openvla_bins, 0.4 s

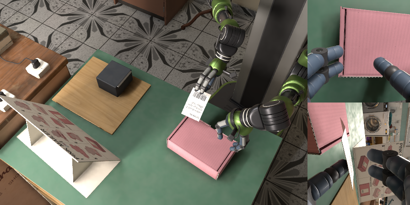R 181 -45 1239, -57 81 -11, -24 -30 -92, 22, tips 0 -21 145, 12 19 147, -12 19 146. L 258 134 1126, -17 61 78, -78 -56 27, 38, tips 0 28 146, 12 -28 147, -12 -27 147. Base. Camera 1989, -4 -55 -83

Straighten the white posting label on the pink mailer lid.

130 165 104 129 134 138 43 128 129 128 128 128 128 128 128 128 99 133 114 134 149 112 29 128 119 124 128 134 125 128 134 125 128 128 128
